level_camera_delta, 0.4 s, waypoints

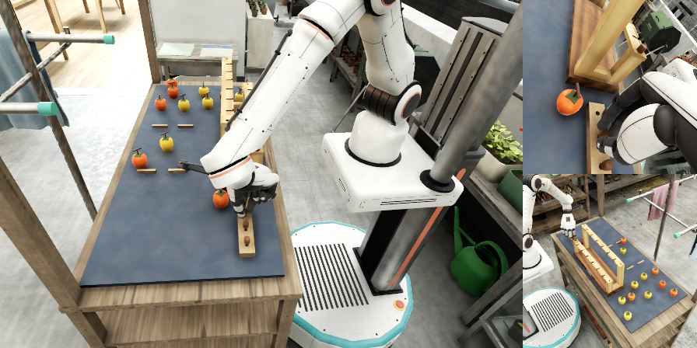R -11 617 585, 0 100 0, 38 0 92, 6, tips 22 51 177, 34 80 178, 9 77 178, -14 57 93, -30 56 85. Base. Camera 1484, 4 64 76, 100 -6 0

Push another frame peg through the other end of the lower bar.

R500489500500500500494t501515495i498493498m499496496r500500493l501501493
